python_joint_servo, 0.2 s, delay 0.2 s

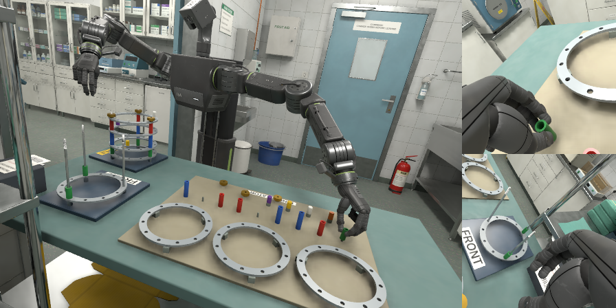R joints 119 19 -114 85 112 -44 11, 569 30 260, 0 0 -100, 65 76 0, 30, tips 12 18 105, 20 61 105, 5 61 105, -8 34 56, -17 33 50. L joints 83 93 -116 51 94 -27 52, 317 821 41, 25 -4 -97, -18 -98 0, 6, tips 12 -31 104, 20 -50 105, 5 -50 105, -8 -34 48, -18 -33 44. Torso joints 738. Base. Camera 964 908 400, -76 -56 -33, -62 77 13
right.servo_j([2.081, 0.334, -1.991, 1.485, 1.959, -0.762, 0.194])
right.gripper.move(0.030)
right.move_thumb(0.012, 0.018, 0.105)
right.move_index(0.020, 0.061, 0.105)
right.move_middle(0.005, 0.061, 0.105)
right.move_ring(-0.008, 0.034, 0.056)
right.move_little(-0.017, 0.033, 0.050)
left.servo_j([1.440, 1.623, -2.026, 0.891, 1.633, -0.478, 0.902])
left.gripper.move(0.006)
left.move_thumb(0.012, -0.031, 0.104)
left.move_index(0.020, -0.050, 0.105)
left.move_middle(0.005, -0.050, 0.105)
left.move_ring(-0.008, -0.034, 0.048)
left.move_little(-0.018, -0.033, 0.044)
torso.move(0.738)
base.move(0.000, 0.000, 0.000)

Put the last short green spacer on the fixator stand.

right.servo_j([2.081, 0.334, -1.989, 1.483, 1.961, -0.764, 0.192])
right.gripper.move(0.029)
right.move_index(0.020, 0.060, 0.105)
right.move_middle(0.005, 0.060, 0.105)
left.servo_j([1.594, 1.786, -1.827, 1.249, 1.269, -0.724, 0.984])
left.gripper.move(0.000)
left.move_thumb(0.013, -0.040, 0.101)
left.move_index(0.019, -0.044, 0.103)
left.move_middle(0.005, -0.045, 0.103)
left.move_ring(-0.009, -0.035, 0.047)
left.move_little(-0.018, -0.035, 0.043)
